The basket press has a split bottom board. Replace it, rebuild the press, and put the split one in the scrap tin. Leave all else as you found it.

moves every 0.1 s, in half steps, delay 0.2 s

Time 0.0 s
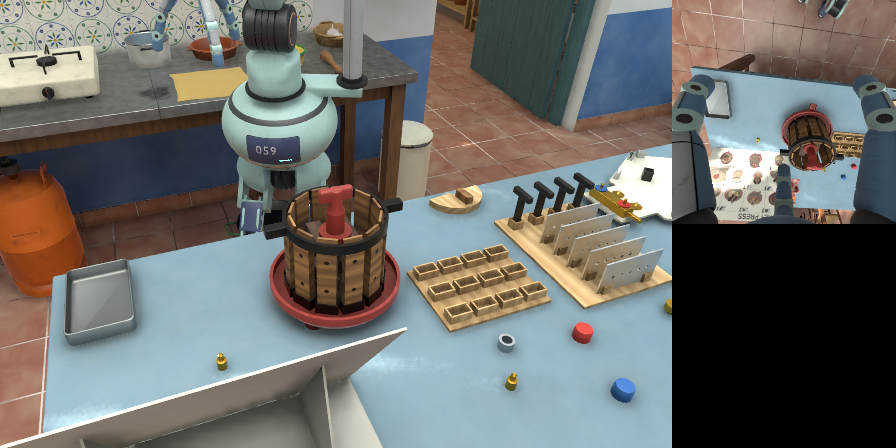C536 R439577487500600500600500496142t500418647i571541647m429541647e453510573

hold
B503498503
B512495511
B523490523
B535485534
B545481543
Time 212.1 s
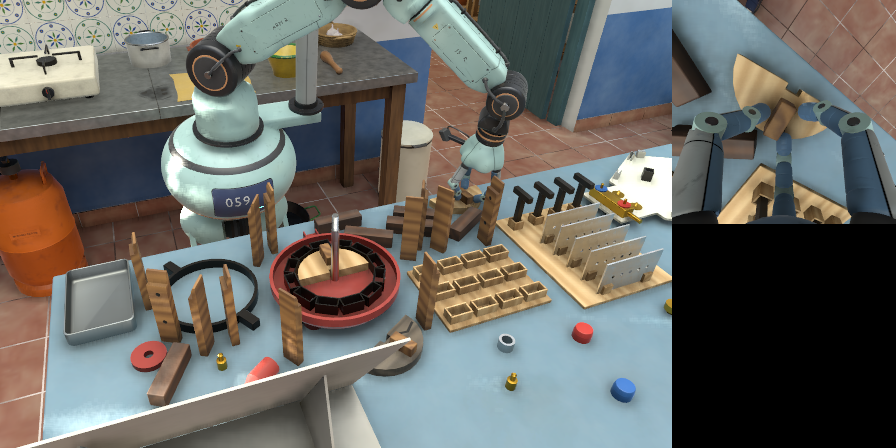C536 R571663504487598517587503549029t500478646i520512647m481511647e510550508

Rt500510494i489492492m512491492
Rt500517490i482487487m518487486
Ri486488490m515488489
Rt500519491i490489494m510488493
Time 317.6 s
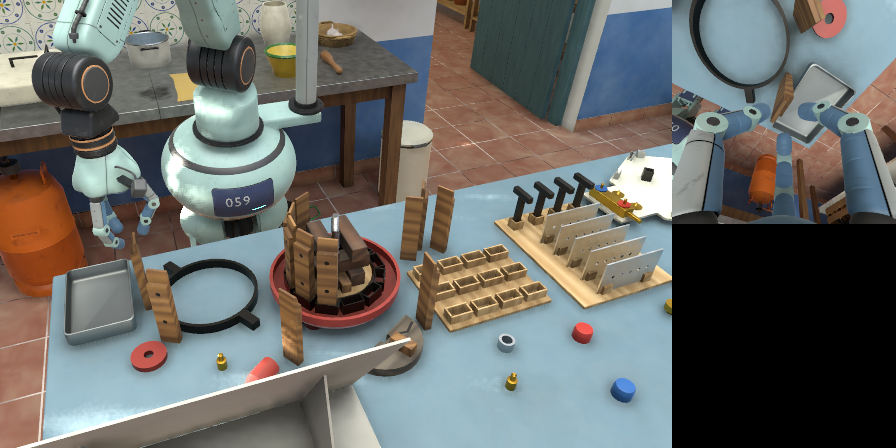C536 R413632423505600502407505464034t500475647i522513647m479513647e431518490

R500550500
R500544500t500506500i495497500m505497500
R500526500
R500508500t500506500i495497500
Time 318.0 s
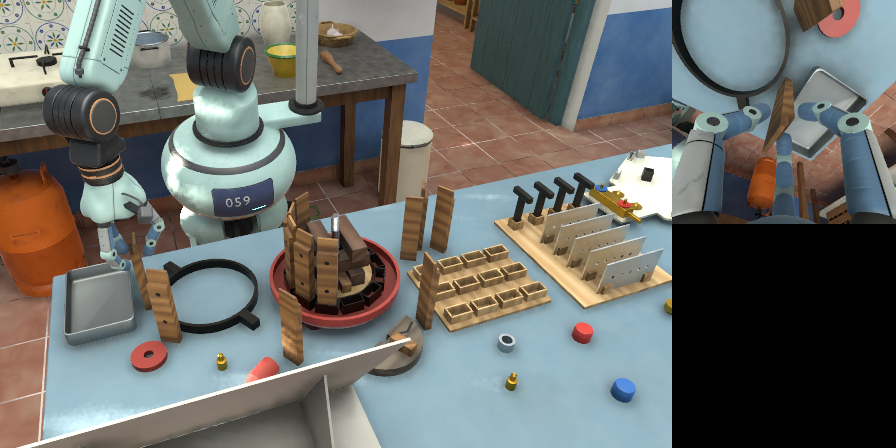C536 R413644423505600502407505464034t500475647i522513647m479513647e430522484

Rt500506500i495497500m505497500
Rt500506500i495497500m505497500
Rt500501500i497498500m503498500
Rt500513493i484490491m516490491
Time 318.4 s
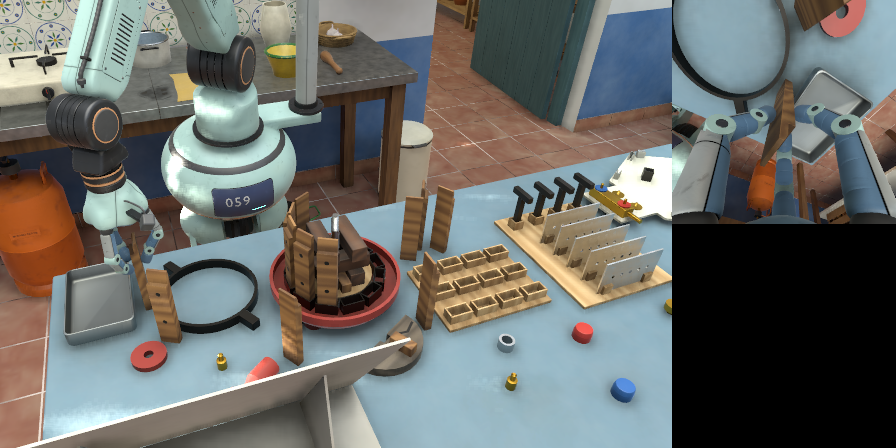C536 R413646423505600502407505464021t500482647i516510647m484510647e429523482

Rt500525484i471482477m529482477
Rt500535475i464478465m536477465
Ri474478473m526478473
R500496500t500533477i472478471m528478471
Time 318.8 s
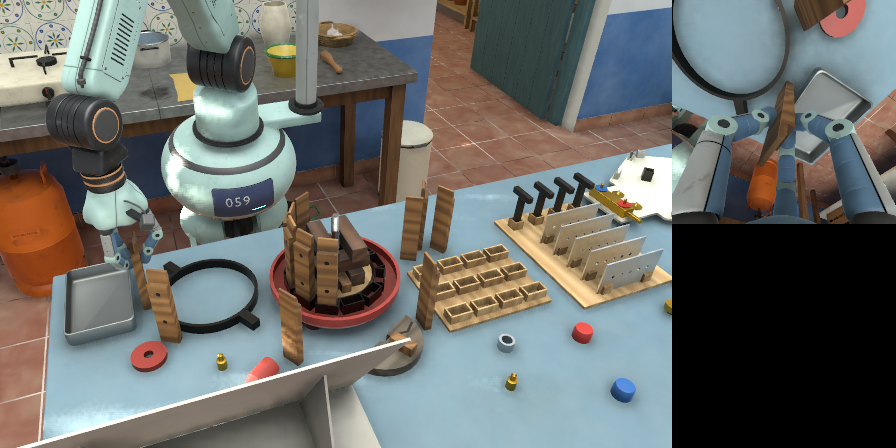C536 R413646423505600502407505464009t500484647i506508644m494508644e429523483

R500480500
R504460499500496500500
R516438498500484500500
R534422495500472500500
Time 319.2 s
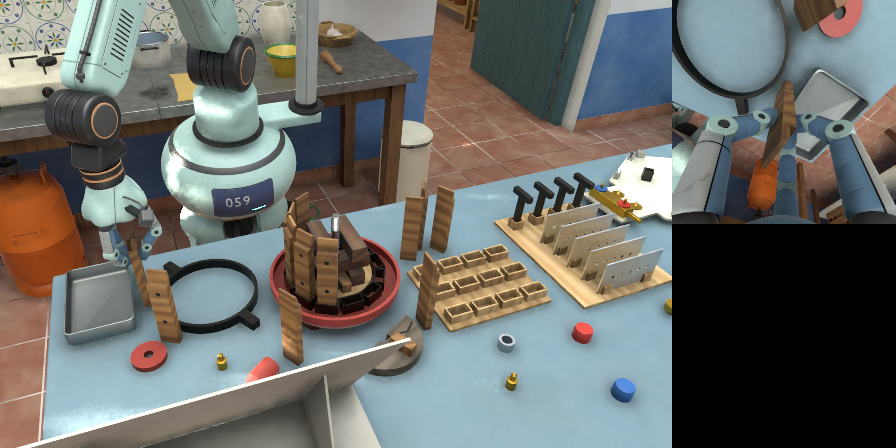C536 R413644423505600502407505464007t500485646i505509643m495509643e429523484

R563420488498466500500
R590428481498462500500
R610438478500460500500
R616446476500462500500
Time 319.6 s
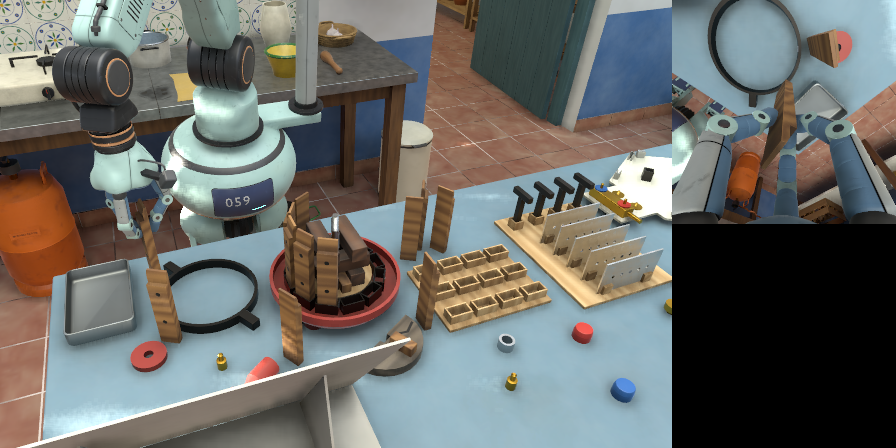C536 R420629422504600501415504448007t500485646i505509643m495509643e434518491

R616452476500462500500
R618452476500462500500
R616452476500462500500
R616452476500464498500
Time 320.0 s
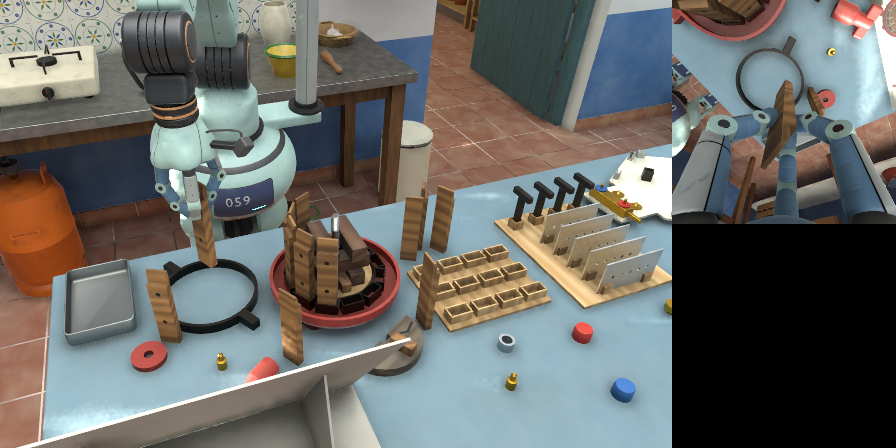C536 R445616417502600502434503425007t500485646i505509643m495509643e441516494

R616452476500464498500
R616452476500462498500
R618452476500462498500
R618456476500462500500
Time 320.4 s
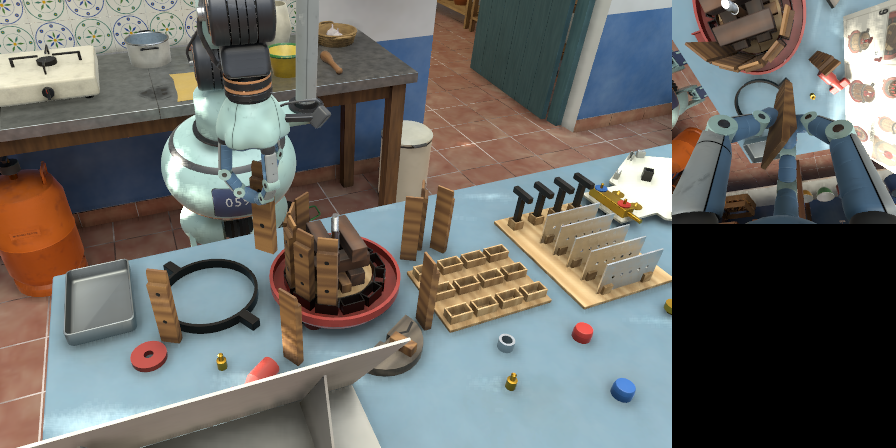C536 R474604411501600502461502408007t500485646i505509643m495509643e449519491

R618470476500456500500
R610496478500452498500
R580550483500452498500
R547598490500452500500
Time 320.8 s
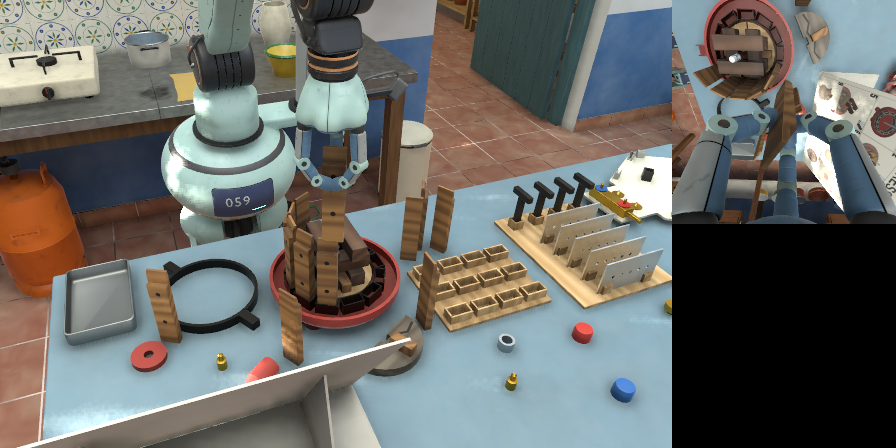C536 R500596406500600502492502400007t500485646i505509643m495509643e460526483

R519622495500456500500
R502620501500464498500
R489592523500474498500
R482562544498484500500
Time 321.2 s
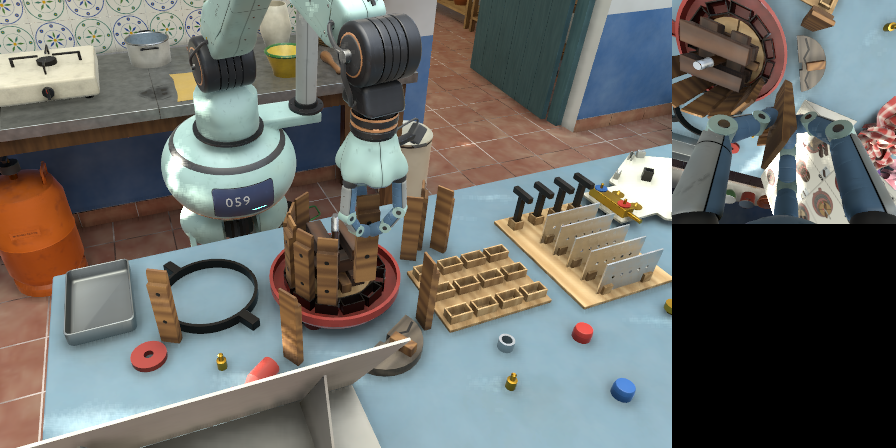C536 R509613404499600503523503403007t500485646i505509643m495509643e467535476

R481540546
R485530537500498500500
R490516519
R498506507
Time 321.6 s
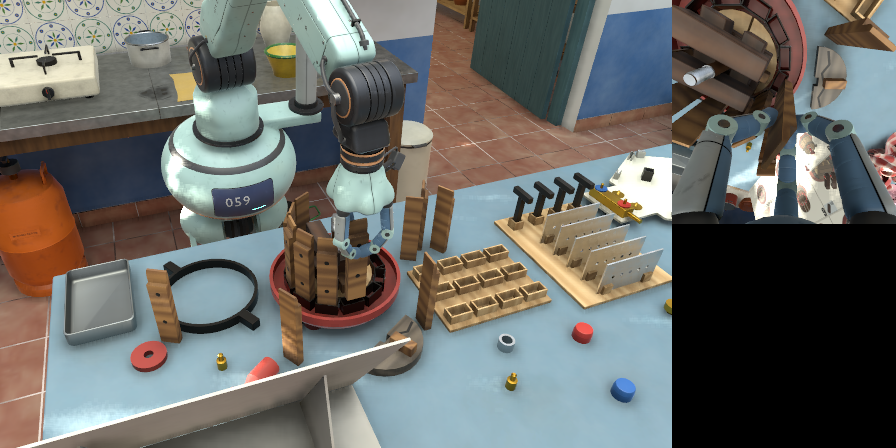C536 R505630412499600502536502407007t500485646i505509643m495509643e467532479

hold
hold
hold
R498504499498502500500
R497508497497502503500
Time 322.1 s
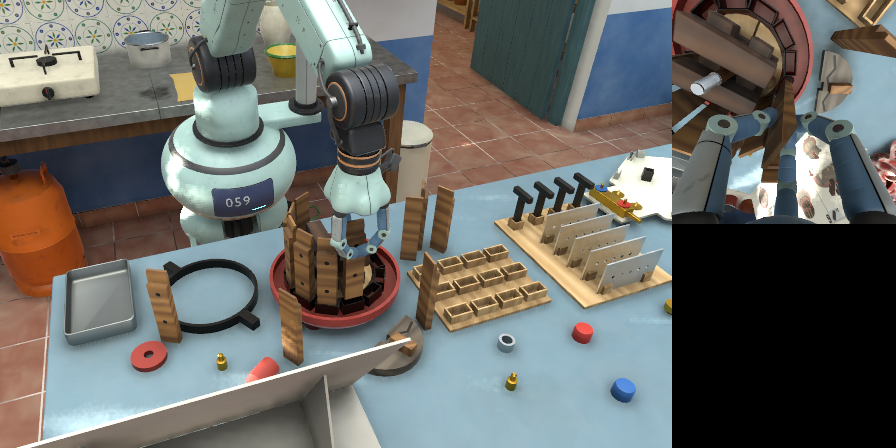C536 R505631414499600502536503407007t500485646i505509643m495509643e466531480

R499510496
R500510498499500502500
R500512498
R500512500
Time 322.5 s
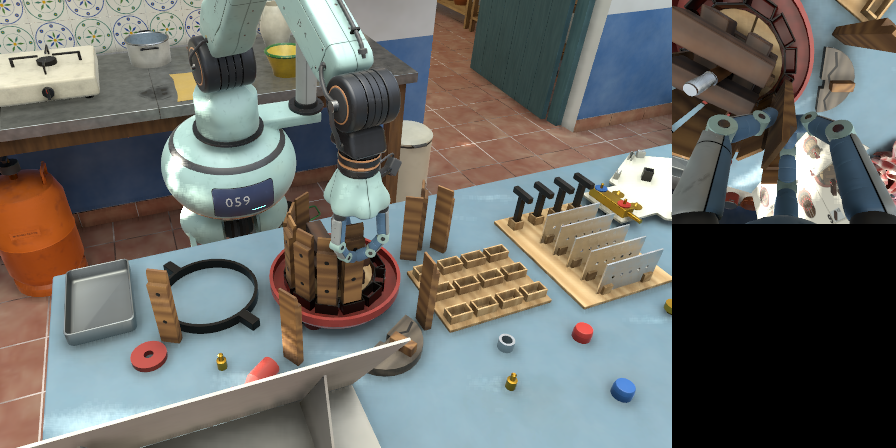C536 R505633413498600501536502407007t500485646i505509643m495509643e466532480

R500500500t500532478
hold
hold
hold
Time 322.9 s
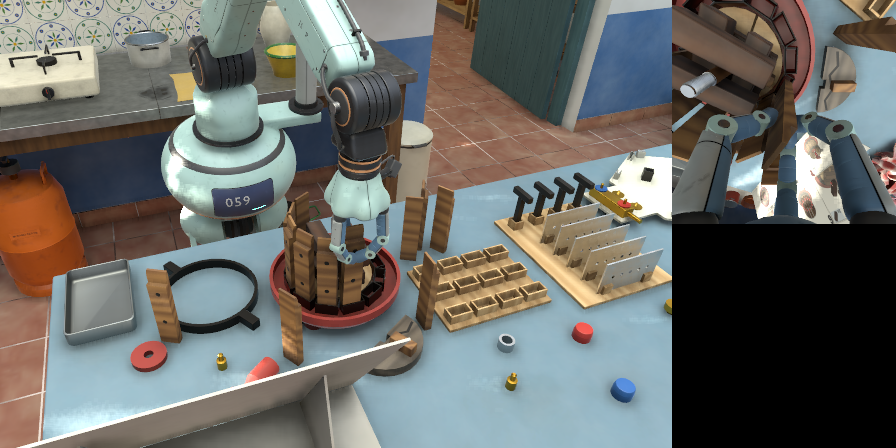C536 R505633413497600500536502407007t500485646i505509643m495509643e467532479

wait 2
R500498500
R501486498
R502472491
R508470475
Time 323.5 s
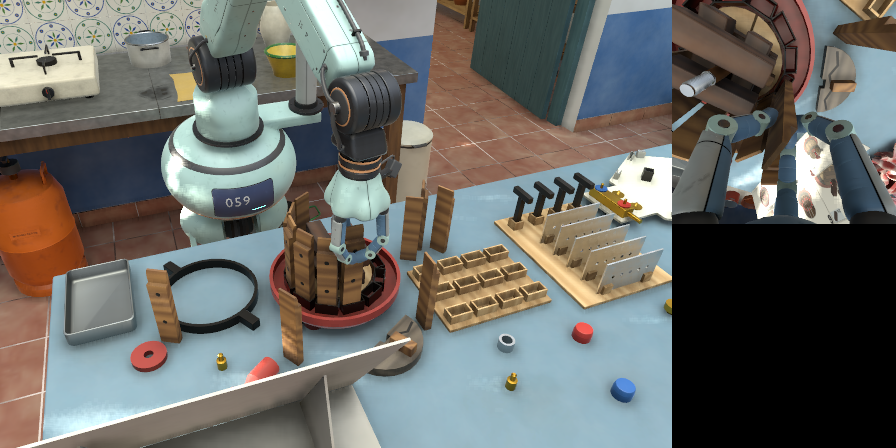C536 R505633413497600501536502407007t500485646i505509643m495509643e467532479

R516478459
R518488458
R514492465
R508494482
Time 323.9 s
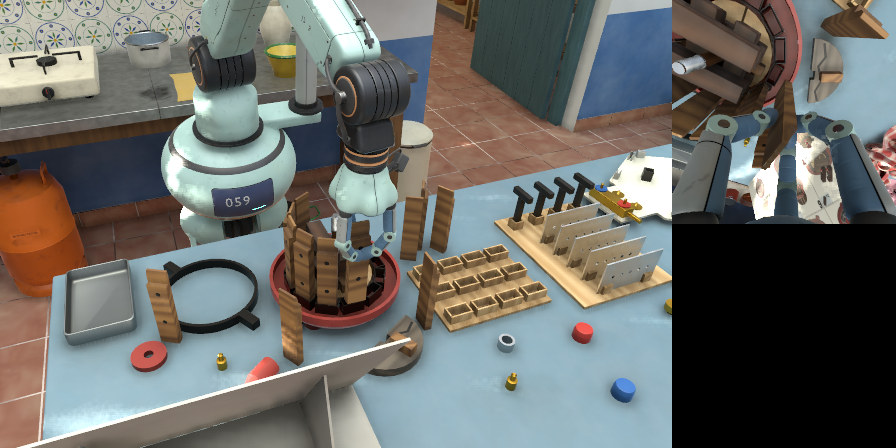C536 R506628408497600501536502407007t500485646i505509643m495509643e468534478

hold
R500500500
hold
R499500502500500498500
R492502525501500498500
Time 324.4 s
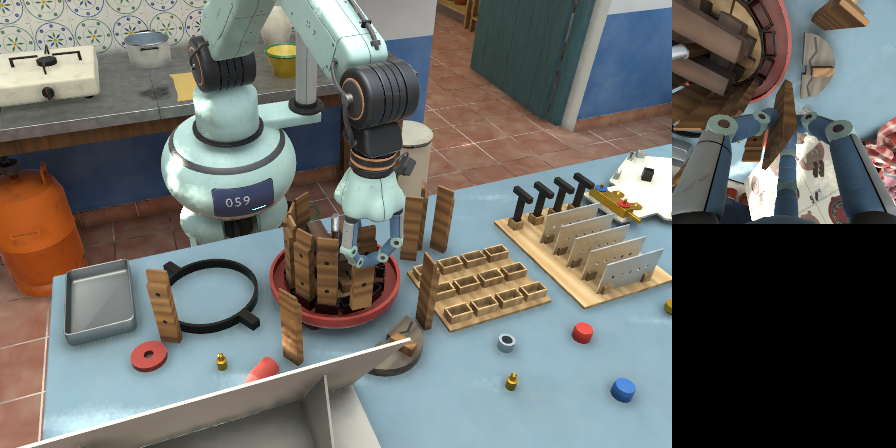C536 R508627403497600501536502407007t500485646i505509643m495509643e469537475

R485508547503498497500
R484516550
R488522540504498499500
R493516522
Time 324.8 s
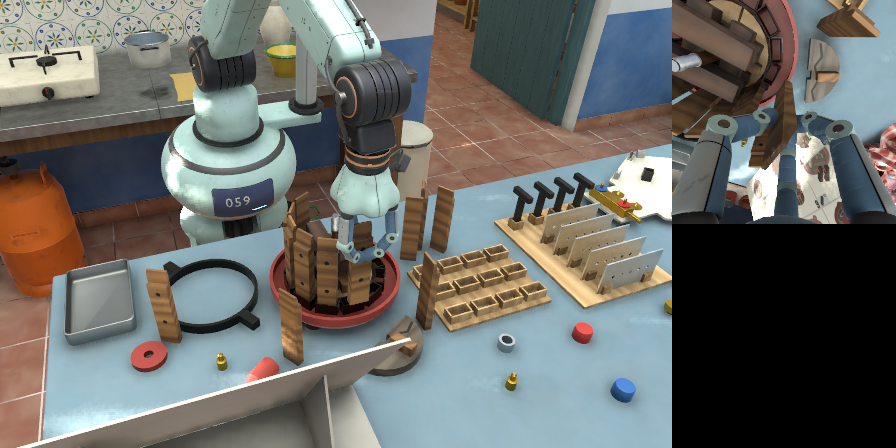C536 R507628408498600501536502407007t500485646i505509643m495509643e467534478

R498506507
hold
hold
R500502500
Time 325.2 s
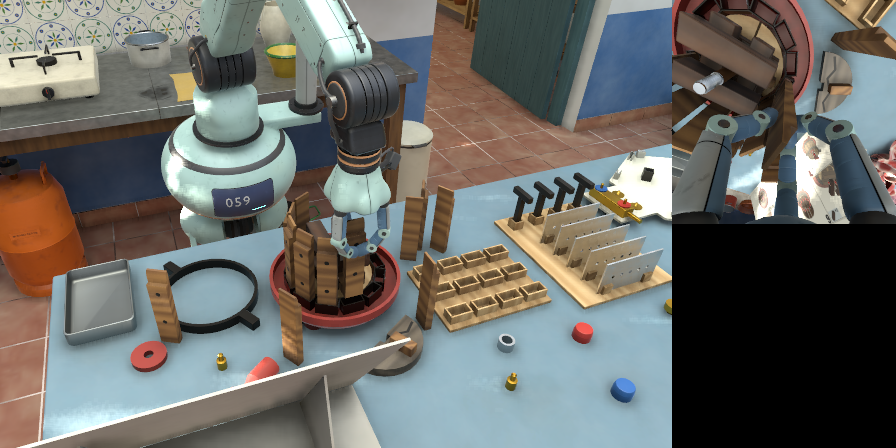C536 R505631414499600503537503407007t500485646i505509643m495509643e466531480

R500506500
R500510500
R500512500
R500512500
R500512500
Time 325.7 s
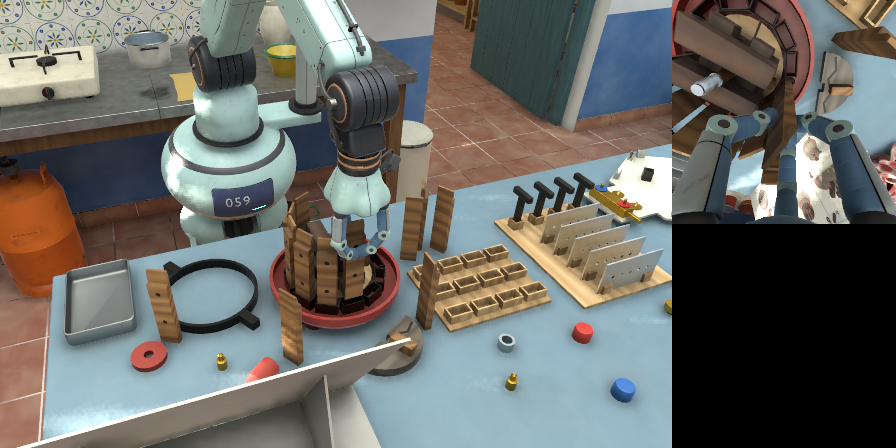C536 R505632414499600503537503407007t500485646i505509643m495509643e466531480

R500512500
R500512500
R500512500
R500510500
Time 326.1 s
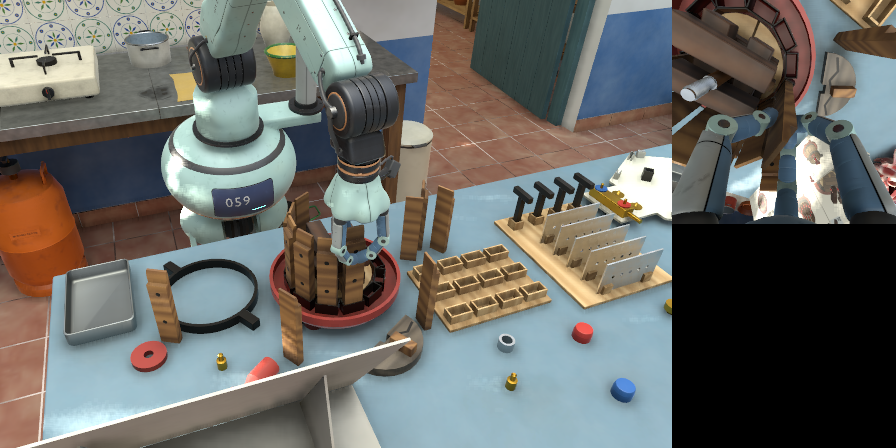C536 R505635414499600503537503407007t500485646i505509643m495509643e467532479

R500510500
R500510500
R500510500
hold
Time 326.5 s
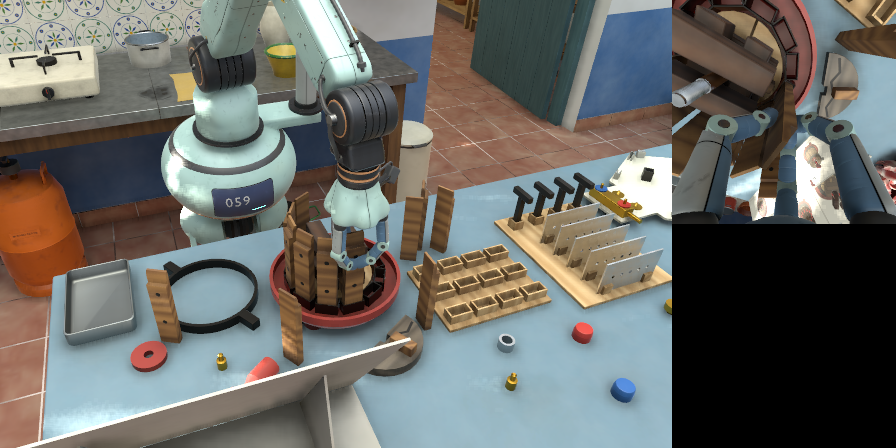C536 R505637414499600503537503407007t500485646i505509643m495509643e467533478

hold
hold
R500502500
hold
hold
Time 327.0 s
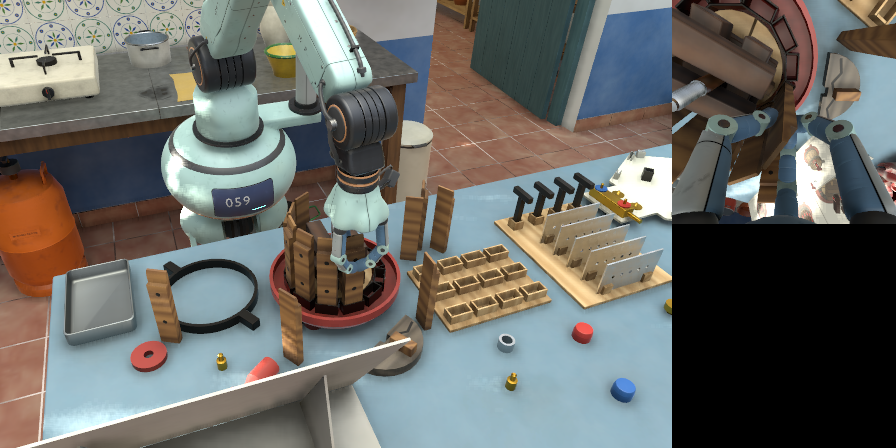C536 R505639414499600503537503407007t500485646i505509643m495509643e467534478

hold
Rt500518491i484487488m516487488
Rt500501500i499500500m501500500
Rt500498500i502501500m498501500
Rt500496500i503502500m497502500
Rt500493500i508503501m492503501
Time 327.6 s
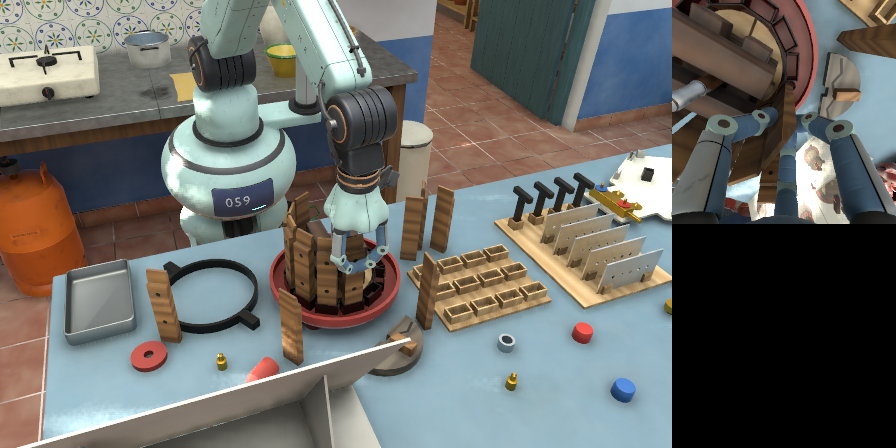C536 R505639414499600503537503407009t500485646i505509643m494509643e467534478

Rt500492500i510502502m490502502
Rt500495500i511501502m490501502
Ri508500502m492500502
Ri505500501
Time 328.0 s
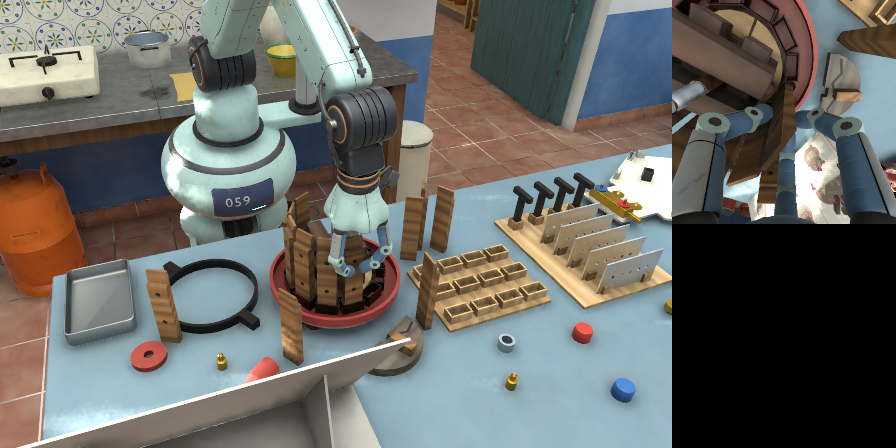C536 R505639414499600503537503407024t500476646i514512645m486512645e467534477

Ri503500501m497500501
R500484500
R500460500
R498434500500502500500i501500500m499501500
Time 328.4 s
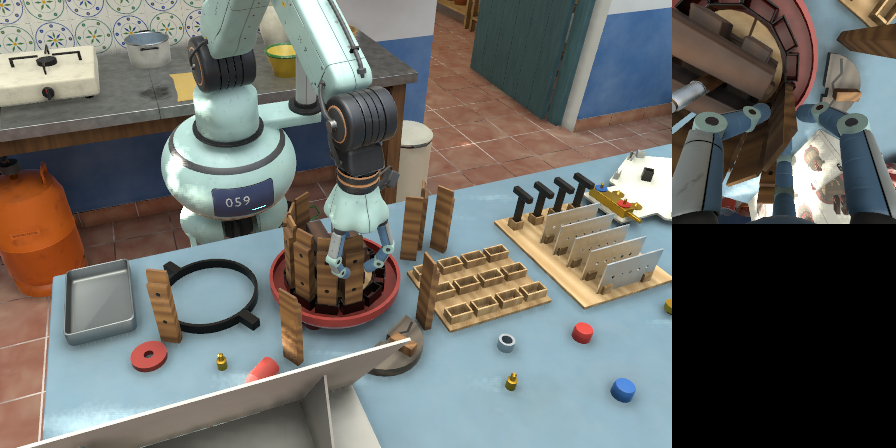C536 R505639414499600503537503407031t500475646i520512646m480512646e467534477

R496414501500504500500
R468424496500510500500
R418456486500520500500m499500500
R381488479502526500500
